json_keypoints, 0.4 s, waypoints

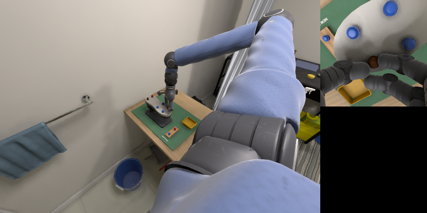R 505 -642 163, 0 0 -100, 73 -68 0, 0, tips 0 -17 159, 15 15 162, -15 -3 154. Base. Head -50 44. Camera 106 -72 847, 46 -55 -70, -76 -65 0
{"arm": {"points": [504.3, -641.6, 282.7, 497.3, -634.8, 162.7, 512.0, -648.7, 162.7], "thumb": [0.0, -16.6, 159.4], "index": [15.2, 15.2, 161.8], "middle": [-15.2, -2.8, 154.0]}, "base": [0.0, 0.0, 0.000], "head": [-0.868, 0.767]}

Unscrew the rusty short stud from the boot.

{"arm": {"points": [506.8, -644.2, 281.1, 497.9, -639.7, 161.1, 516.0, -648.2, 161.1], "thumb": [0.0, 3.4, 146.2], "index": [15.2, -7.6, 149.5], "middle": [-15.2, -6.6, 151.9]}, "base": [0.2, 0.0, 0.000]}
